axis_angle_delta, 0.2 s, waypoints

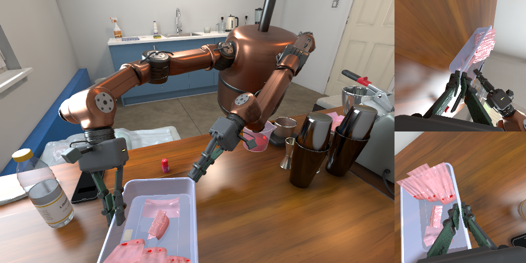R 704 -776 58, 49 -2 -87, -27 -95 -13, 8. L 642 -555 65, 36 -79 -50, 22 -45 87, 5. Camera 1050 -673 468, -81 25 -52, 32 95 -3

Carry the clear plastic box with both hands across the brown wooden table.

right position: 0.0 0.3 -0.2; rotation: 0.34 0.09 0.93 0.7; gripper: 0.0
left position: -0.1 -0.2 -0.2; rotation: -0.87 -0.19 -0.45 0.6; gripper: 0.0
